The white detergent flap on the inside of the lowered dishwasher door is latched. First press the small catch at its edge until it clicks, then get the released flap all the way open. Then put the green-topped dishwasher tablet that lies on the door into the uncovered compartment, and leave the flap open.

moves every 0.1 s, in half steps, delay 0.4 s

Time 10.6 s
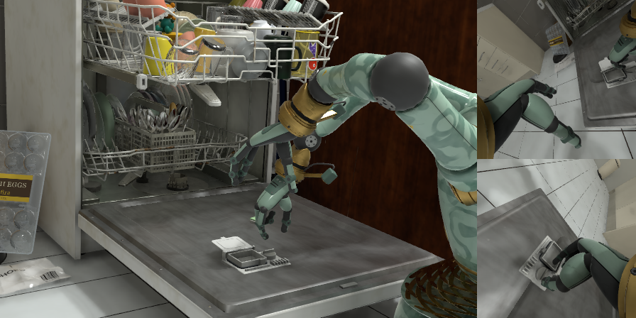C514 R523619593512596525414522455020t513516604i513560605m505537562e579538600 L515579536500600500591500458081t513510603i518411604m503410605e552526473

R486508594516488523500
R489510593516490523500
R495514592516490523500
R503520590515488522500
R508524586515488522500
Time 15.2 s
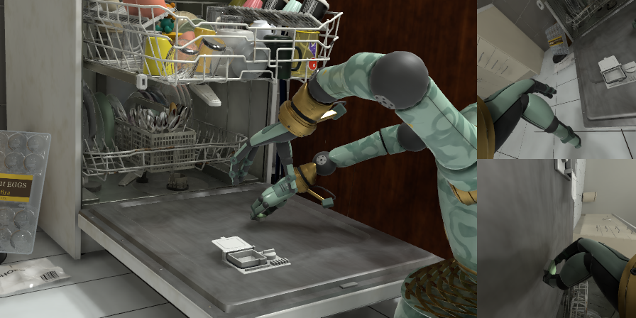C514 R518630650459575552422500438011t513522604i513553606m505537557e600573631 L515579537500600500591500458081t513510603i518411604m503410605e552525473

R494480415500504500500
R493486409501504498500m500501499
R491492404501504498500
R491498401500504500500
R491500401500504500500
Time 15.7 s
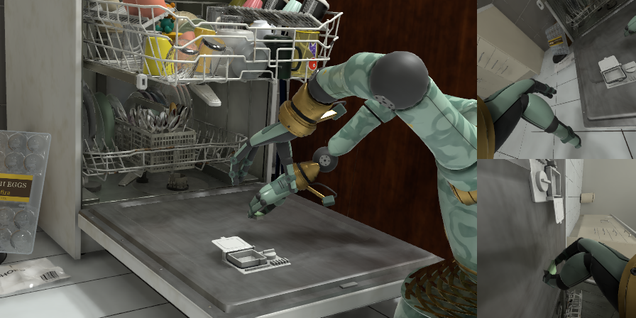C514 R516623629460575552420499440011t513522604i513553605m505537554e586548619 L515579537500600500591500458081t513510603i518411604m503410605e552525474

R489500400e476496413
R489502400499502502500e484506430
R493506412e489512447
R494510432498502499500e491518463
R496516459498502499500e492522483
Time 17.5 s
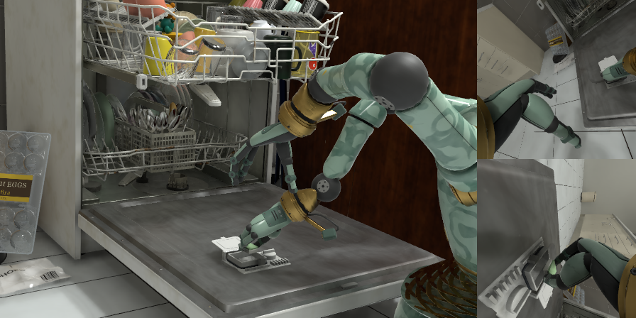C514 R511626586463575554417500444011t513522604i513553605m505538553e574546585 L515579537500600500591500458081t513510603i518411604m503410605e552525474

R502512501e496516507
R500514500500502500500e495520511
R500514500e496520509
R500514500e498518511
R502514501e498518511
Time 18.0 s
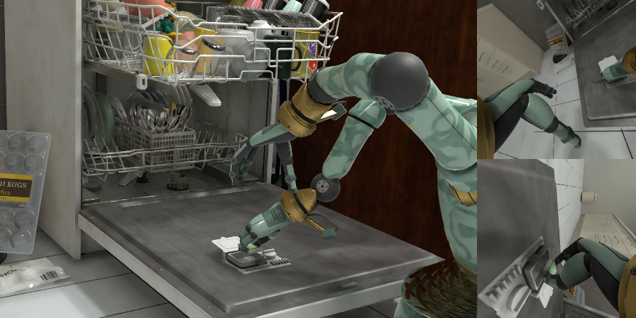C514 R511627587463575554417500444011t513522604i513553605m505538553e574547586 L515579537500600500591500458081t513510603i518411604m503410605e552525474

R502512501e499514509
R501510498e498518511
Re498512506
R502502501
hold
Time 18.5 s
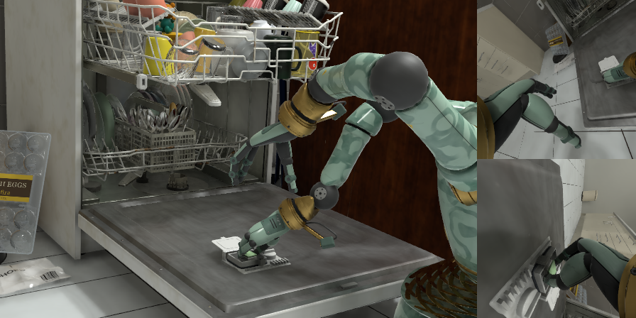C514 R511631587464575555416500445011t513522604i513553605m505538553e573550588 L515579537500600500591500458081t513510603i518411604m503410605e552525474

hold
Rt501506499i501494499
Rt500499500i500499500
Rt500498500i500501500
Rt500497500i500502500
Rt500496500i500503499
hold
Rt500495500
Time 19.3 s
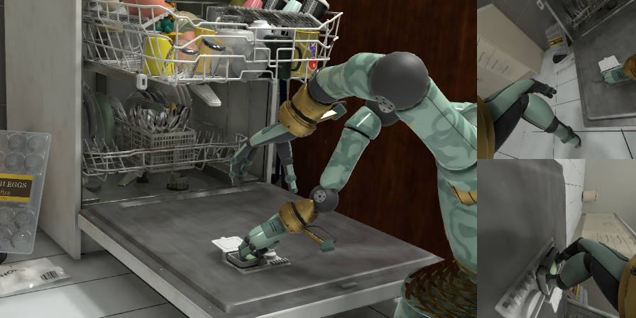C514 R511632586464575555417500445012t512522604i512555606m505538553e573552590 L515579537500600500591500458081t513510603i518411604m503410605e552525474

Rt500494500i500504500
Rt501493501i500505501
Rt501492501
Rt501491501i500506501e502504511
Rt501490501
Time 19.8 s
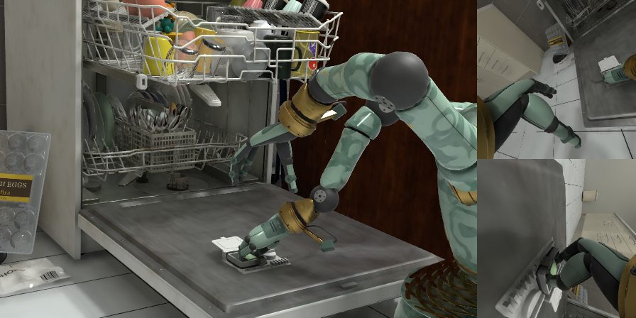C514 R511632587464575555416500445011t512522603i513555605m505538553e573552590 L515579537500600500591500458081t513510603i518411604m503410605e552525474

R502496501t501490501i499506500
R502486501t501489501i499507500e502494511
R502474501t501489501e505486518
R502462501i500501500e507474512
R505444496t500483499i500508500m500499504e511456502
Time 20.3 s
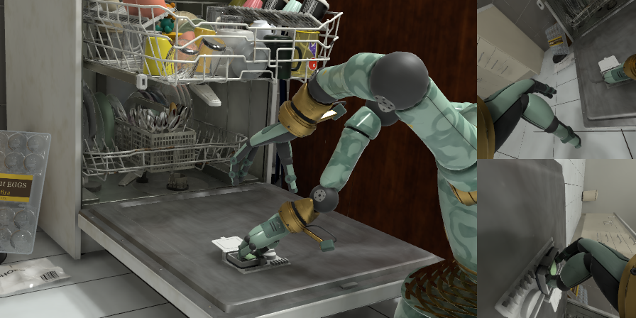C514 R511631587464575555416500445013t512521604i513556605m505538553e573552591 L515579537500600500591500458081t513510603i518411604m503410605e552525474

R511428490t500495500m500500505
R520422487t499500500m500500505
R526426481t500505500m500500505
R524440482t500504500m500499504
R518460488m500499503
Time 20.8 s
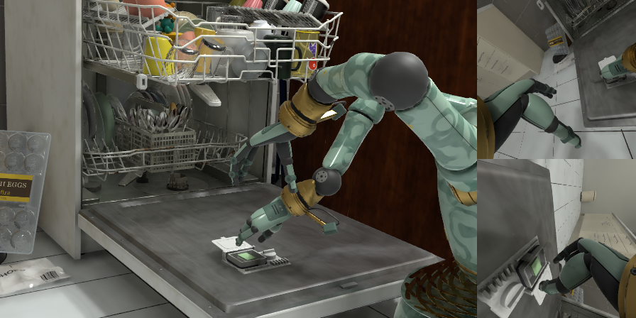C514 R512621586464576555417500445032t513506604i512564606m505537555e575545593 L515579537500600500591500458081t513510603i518411604m503410605e552525474

R510480495m500500502
R504494498
hold
hold
hold
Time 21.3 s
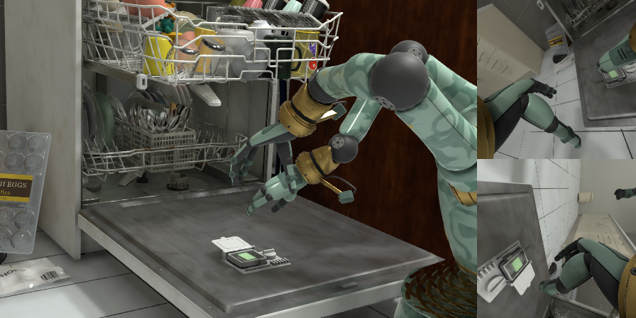C514 R517605582464575555417500445030t513510604i512569605m505536562e582528589 L515579537500600500591500458081t513510603i518411604m503410605e552526474

hold
hold
hold
hold
hold
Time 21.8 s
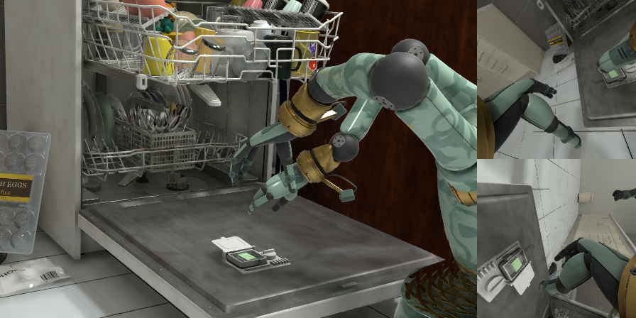C514 R517605582464576555417500445031t513510604i512569605m505537562e582528589 L515579537500600500591500458081t513510603i518411604m503410605e552526474

hold
hold
hold
hold
hold
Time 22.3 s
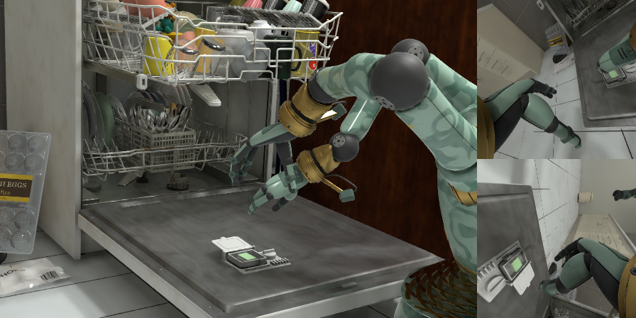C514 R517605582464576555417500445031t513510604i512569605m505537562e582528589 L515579537500600500591500458081t513510603i518411604m503410605e552526474

done
